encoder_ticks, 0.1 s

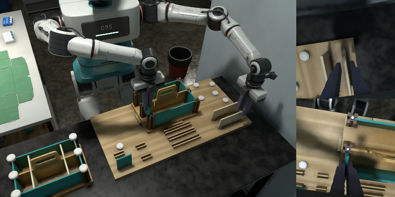R joints 110 -6 -110 79 -65 73 73, 416 92 145, 0 0 -100, -10 100 0, 5. L joints 101 53 -118 54 -73 79 93, 543 507 99, 0 0 -100, 100 9 0, 22. Torso joints 298. Base. Camera 1124 -184 986, -64 25 -72, 34 94 2
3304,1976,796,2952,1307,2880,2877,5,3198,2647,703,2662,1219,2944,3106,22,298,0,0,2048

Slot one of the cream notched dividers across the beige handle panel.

3278,1971,775,2956,1285,2851,2886,0,3178,2646,704,2658,1220,2926,3104,22,298,0,0,2048
